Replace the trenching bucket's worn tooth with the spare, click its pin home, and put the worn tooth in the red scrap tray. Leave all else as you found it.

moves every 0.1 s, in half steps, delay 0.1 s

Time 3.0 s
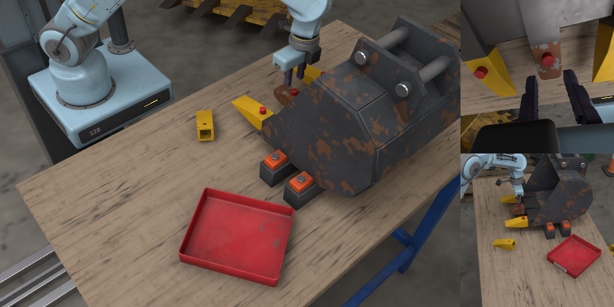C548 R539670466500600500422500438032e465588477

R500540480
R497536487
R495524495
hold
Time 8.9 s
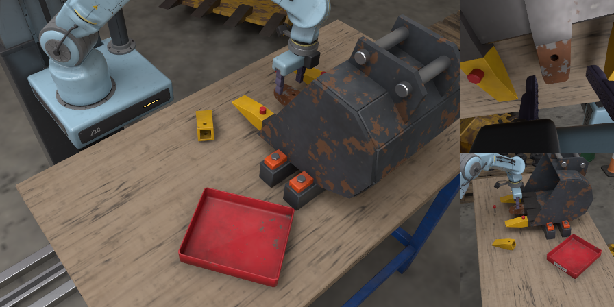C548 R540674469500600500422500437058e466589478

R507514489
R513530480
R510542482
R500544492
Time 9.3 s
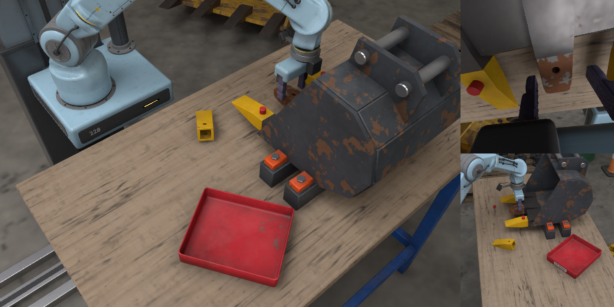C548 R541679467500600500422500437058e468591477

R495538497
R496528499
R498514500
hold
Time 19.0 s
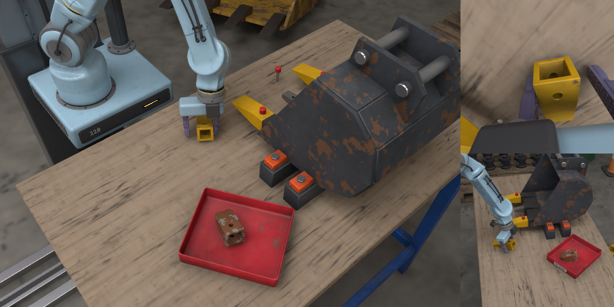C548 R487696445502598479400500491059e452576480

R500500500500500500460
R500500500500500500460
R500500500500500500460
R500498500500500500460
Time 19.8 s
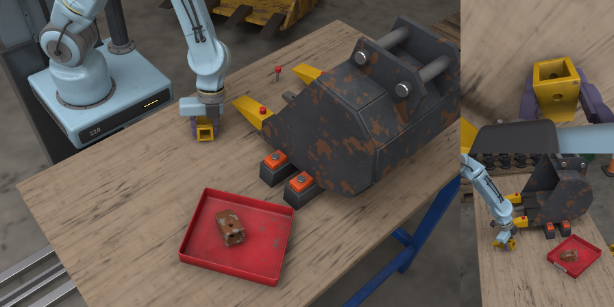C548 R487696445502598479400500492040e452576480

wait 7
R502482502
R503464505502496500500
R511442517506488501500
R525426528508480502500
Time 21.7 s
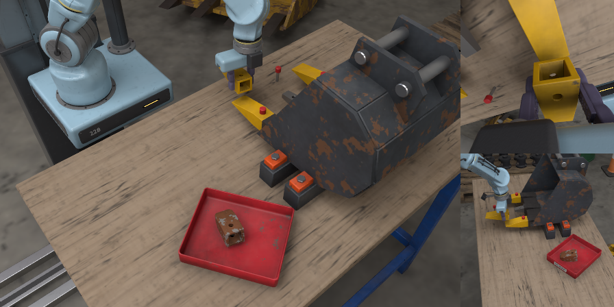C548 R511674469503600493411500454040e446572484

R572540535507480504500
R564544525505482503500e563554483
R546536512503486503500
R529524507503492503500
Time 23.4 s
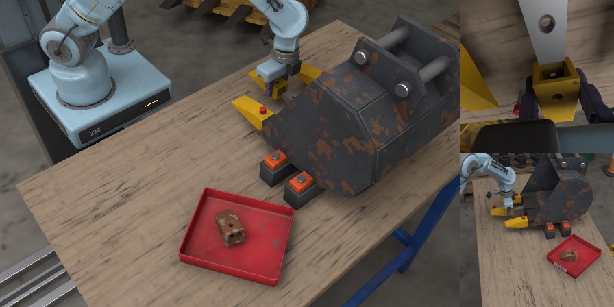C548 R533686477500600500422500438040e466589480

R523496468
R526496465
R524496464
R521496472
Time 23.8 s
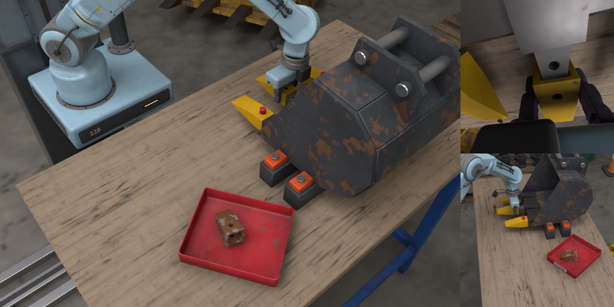C548 R538686469500600500422500438040e469593476

R515496481
R511496486
R506496493
hold
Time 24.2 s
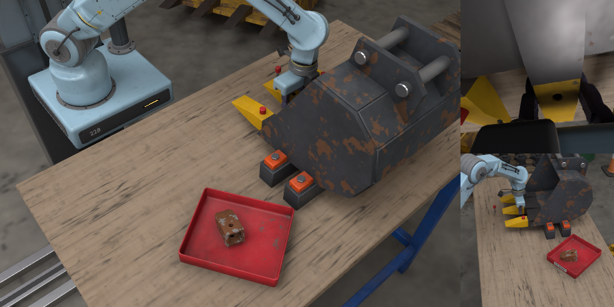C548 R541686466500600500422500438040e471595475

R503496497
hold
hold
R503500497500500500514
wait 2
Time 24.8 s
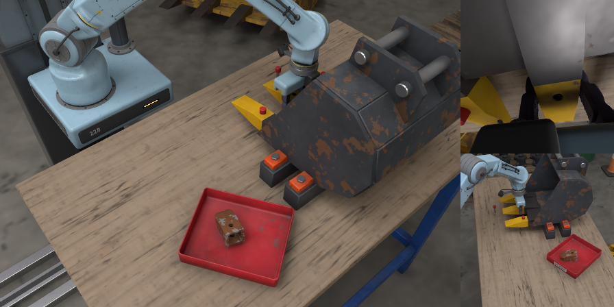C548 R542686465501600500422500438051e471595475

hold
hold
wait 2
R502494502
R503484505
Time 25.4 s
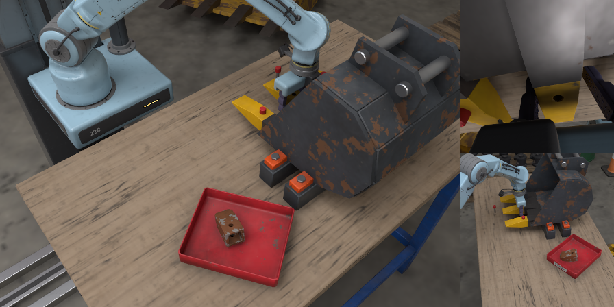C548 R541686465500600500422500438054e471595475

R502464509
R499448514500500500497
R492446525
R487458538500500500490
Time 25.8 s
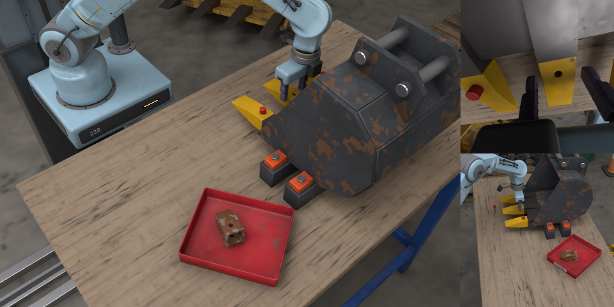C548 R541676469500600500422500438051e468591478

R481476557
R479492577500500500489
R478506587
R480516590500500500496
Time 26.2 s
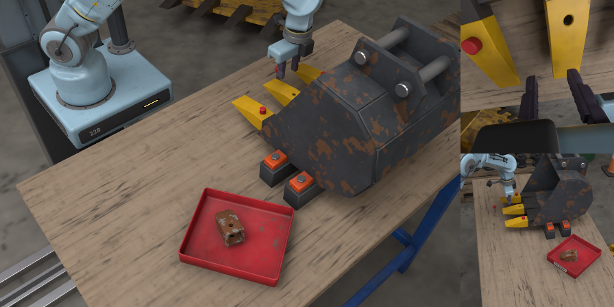C548 R536674485500600500422500438034e464585485

R479526584
R483528576
R487522557
R492514535
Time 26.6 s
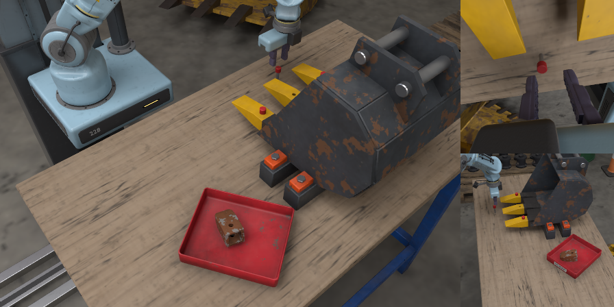C548 R533679500500600500422500438032e464585492

R497506516
hold
hold
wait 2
R505516489
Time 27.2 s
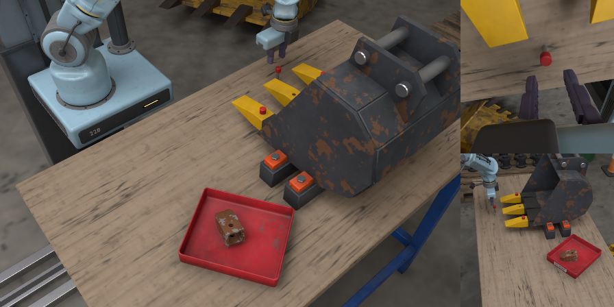C548 R532680503500600500422500438032e464585494

R507532479
R504538482
R497532493
R497518497
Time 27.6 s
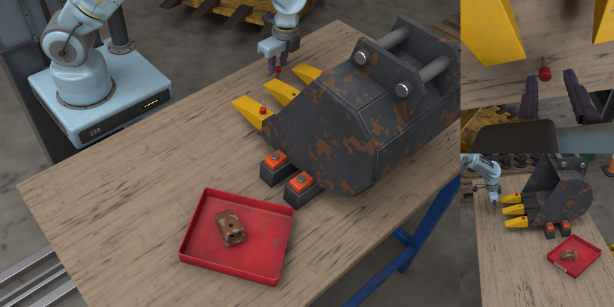C548 R533686500500600500422500438032e467587493

hold
R500500500
R500500500500500500468
hold
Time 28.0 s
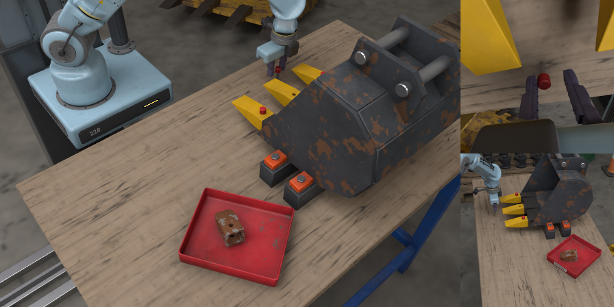C548 R533688499500600500422500438032e467588492

R500500500
hold
hold
hold
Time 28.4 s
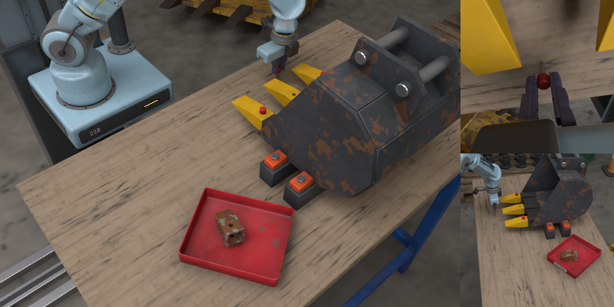C548 R533688499500600500422500438015e467588492

hold
hold
R500486500
R501470496
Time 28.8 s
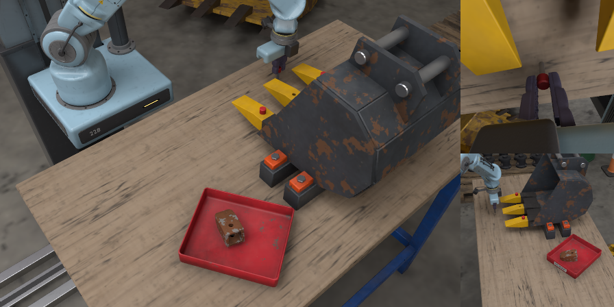C548 R533688499500600500422500438014e467588492

R503452478
R508440457
R510436437
R514440427
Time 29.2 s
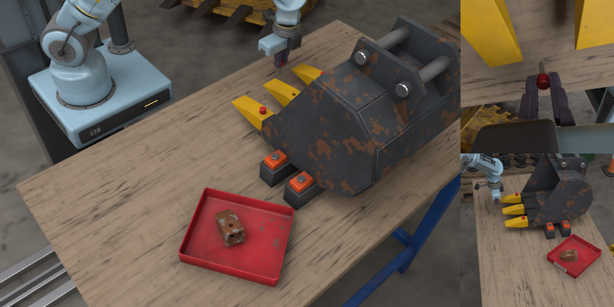C548 R534676493500600500422500438014e463584488

R514450419
R514462417
R515476415
R512490421
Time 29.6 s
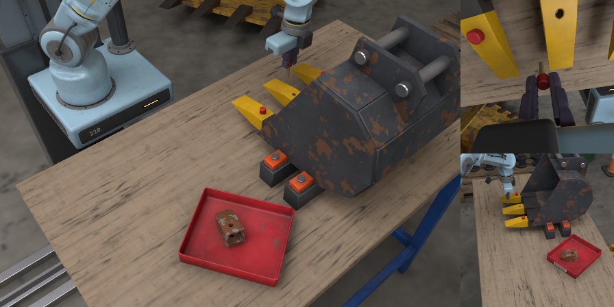C548 R537666475500600500422500438014e462585480

R509500441
R506502464
R504504482
hold
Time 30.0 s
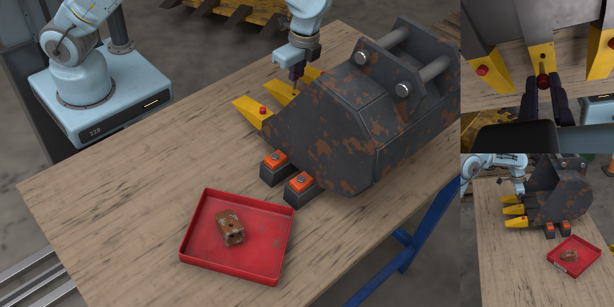C548 R539666463500600500422500438014e463587476

hold
hold
R498502502
R498508502
R498512500
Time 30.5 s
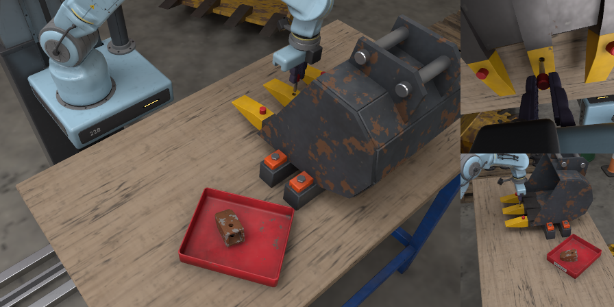C548 R539666463500600500422500438014e463587476

R500516500
R500520500
R500524500
R500526500
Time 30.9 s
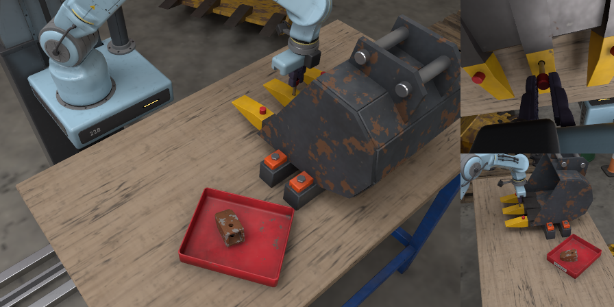C548 R539670463500600500422500438014e465588476

R500526500
R500530502
R500532500
R498536500
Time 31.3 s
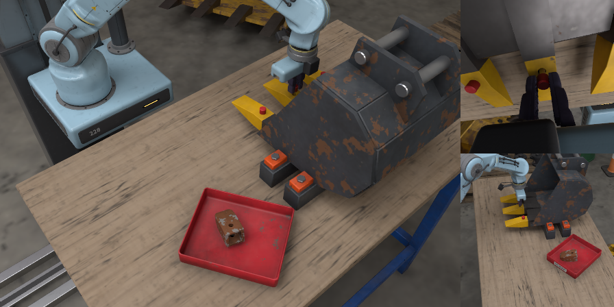C548 R539675463501600499422500438014e466589475

R498538500
hold
R498520502502500502500
hold
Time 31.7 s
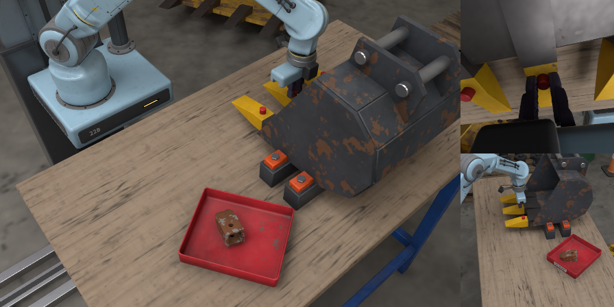C548 R539678463501600500422500438014e467590475

hold
R498512500
R498506500
R498500500
R498496502
R498494502
hold
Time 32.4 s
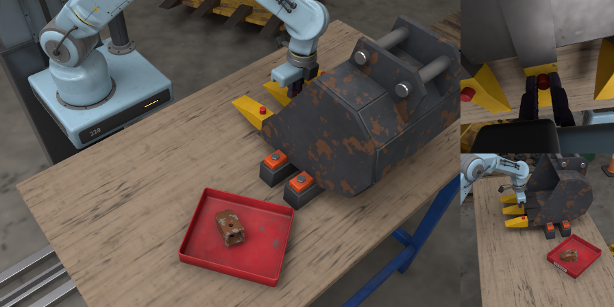C548 R539678463500600500422500438014e467590475

hold
R498494500500500500516
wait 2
R498498500
R500496500
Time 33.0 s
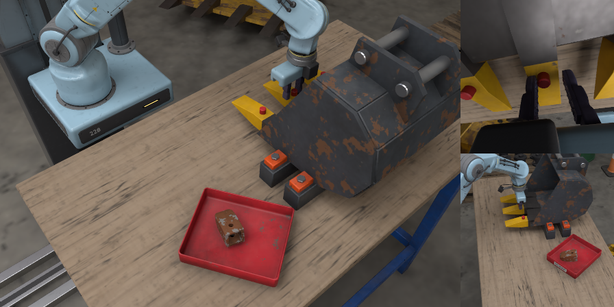C548 R539677463501600500422500437031e466590475

R502490500
R503480505
R504466511
R497456524500500500515
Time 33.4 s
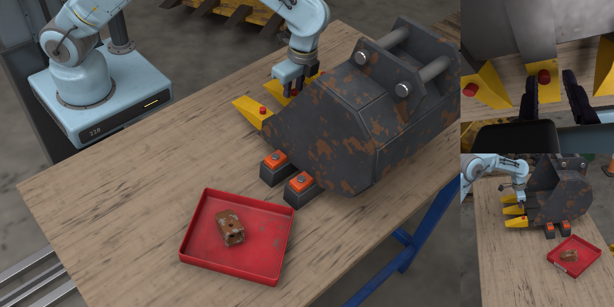C548 R539674464500600500422500438031e465589476

R487452538
R480454553500500502531
R476460560
R478470554500500500515
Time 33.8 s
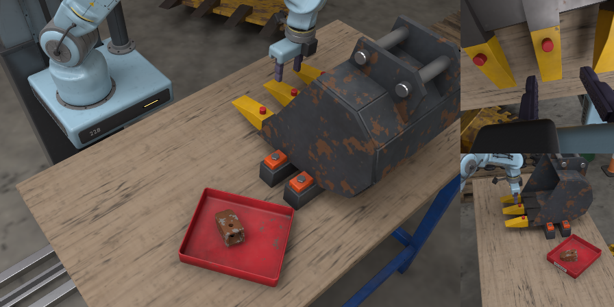C548 R537665472500600500422500438057e461584480

R484480537
R491488521
R496496507
hold
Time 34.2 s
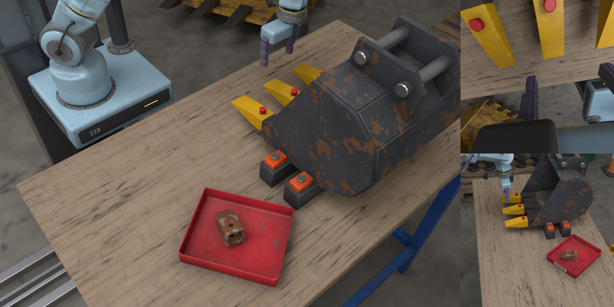C548 R533660480500600500422500438072e457579485

hold
hold
hold
hold
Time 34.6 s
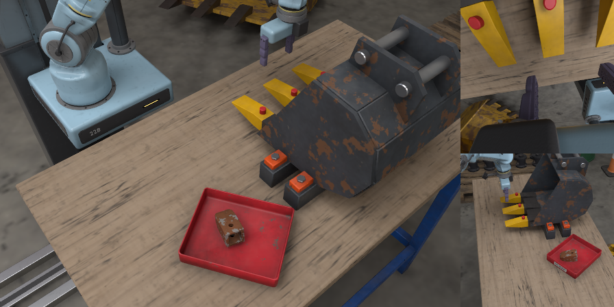C548 R533660481500600500422500438072e457579485

hold
hold
hold
hold
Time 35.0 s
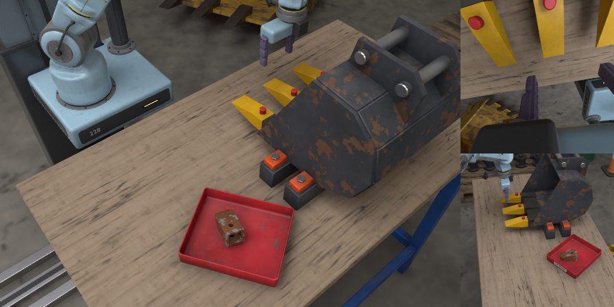C548 R533660481500600500422500438072e457579485

done
